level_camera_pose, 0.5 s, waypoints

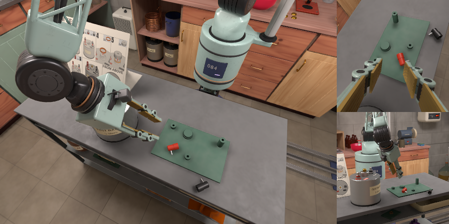R -47 502 285, 55 83 12, -13 23 -97, 52. Camera 671, 1 82 57, 100 -1 0
R488626321555583512487523403052

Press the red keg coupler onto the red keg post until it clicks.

R502645317572567519525500403052
